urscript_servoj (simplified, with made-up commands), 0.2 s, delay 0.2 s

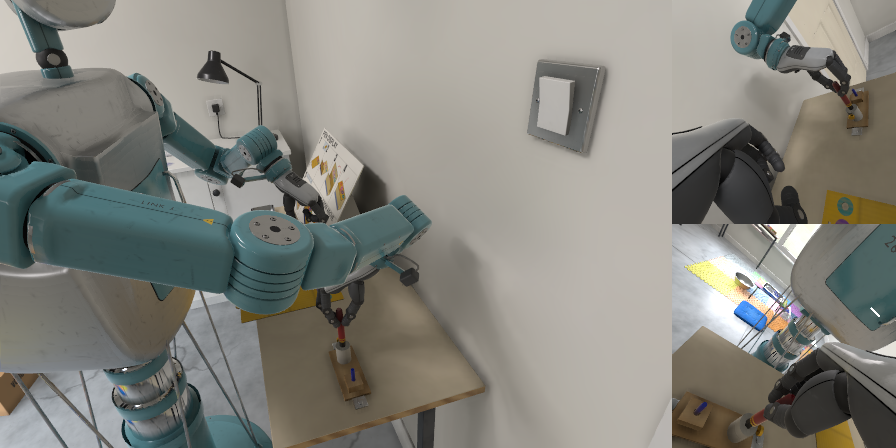R joints 74 8 -86 53 105 -102 -127, 430 -81 852, -7 1 -100, -99 13 7, 1, tips 20 40 124, 24 56 125, 5 57 125. L joints 23 43 -35 138 33 -78 24, 389 141 922, 6 -4 -100, -82 56 -7, 11, tips 17 -28 106, 17 -66 108, 6 -44 74. Torso joints 323. Base. Camera 401 -644 1353, 6 88 -47, 99 -11 -8
right: servoj([1.2963, 0.1477, -1.5036, 0.9275, 1.8276, -1.7875, -2.2112])
right: rq_move(252)
right: set_thumb([0.020, 0.040, 0.124])
right: set_index([0.024, 0.056, 0.125])
right: set_middle([0.005, 0.057, 0.125])
left: servoj([0.4048, 0.7467, -0.6048, 2.4026, 0.5842, -1.3576, 0.4153])
left: rq_move(225)
left: set_thumb([0.017, -0.028, 0.106])
left: set_index([0.017, -0.066, 0.108])
left: set_middle([0.006, -0.044, 0.074])
set_torso([0.323])
set_base([0.000, 0.000, 0.0000])

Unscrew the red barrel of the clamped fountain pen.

right: servoj([1.3336, -0.0010, -1.5999, 0.8462, 1.6891, -1.9490, -2.5826])
right: rq_move(255)
right: set_thumb([0.017, 0.058, 0.116])
right: set_index([0.021, 0.046, 0.121])
right: set_middle([0.006, 0.048, 0.121])
left: servoj([0.4012, 0.7492, -0.6029, 2.4042, 0.5849, -1.3542, 0.4153])
left: rq_move(224)
left: set_index([0.018, -0.065, 0.107])
left: set_middle([0.006, -0.043, 0.074])
set_base([0.000, 0.000, -0.0001])
